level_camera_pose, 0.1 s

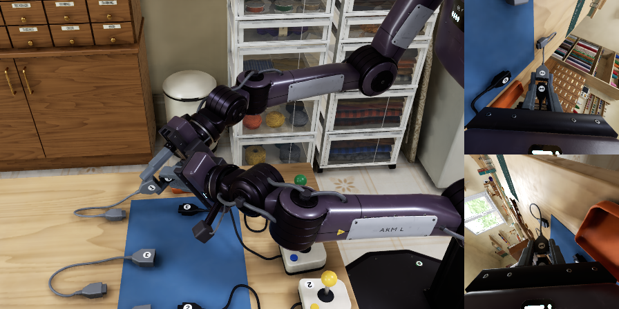R -151 587 653, -66 41 -63, 49 87 4, 29. L -112 564 639, -72 39 58, -50 -86 -4, 21. Camera 648, 0 62 78, 100 0 0
R462647413434541437549587504029 L472641410428539558450414496021

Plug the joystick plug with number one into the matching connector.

R462647413434541437549587504000 L472641410428539558450414496000
